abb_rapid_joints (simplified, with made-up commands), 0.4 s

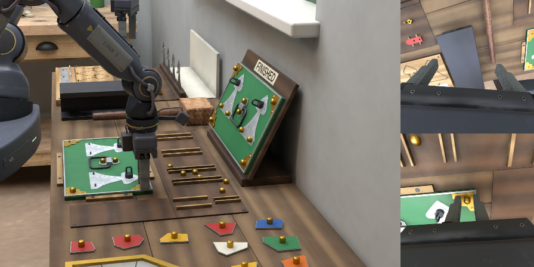R joints -11 50 0 95 -30 43 16, 489 -105 21, 0 0 -100, 33 -95 0, 23. L joints 17 2 -15 100 -18 68 -27, 330 450 228, 0 0 -100, 0 -100 0, 110. Torso joints 504. Base. Camera 775 -1411 590, -12 94 -32, 99 13 1
T_ROB_R: MoveAbsJ [-11.4,49.9,0.3,95.4,-30.0,43.0,16.2], v10, fine, tool0;
T_ROB_R: g_MoveTo 22.5;
T_ROB_L: MoveAbsJ [16.6,1.6,-15.3,100.3,-17.8,68.3,-26.6], v10, fine, tool0;
T_ROB_L: g_MoveTo 110.0;
Set_torso [504.0];
Set_base [0.0,0.0,0.0];

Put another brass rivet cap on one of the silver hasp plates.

T_ROB_R: MoveAbsJ [-11.4,48.3,2.1,89.3,-27.9,50.5,13.2], v150, fine, tool0;
T_ROB_L: MoveAbsJ [16.6,1.7,-15.3,100.2,-17.8,68.3,-26.6], v10, fine, tool0;
Set_base [-0.1,-0.1,0.0];
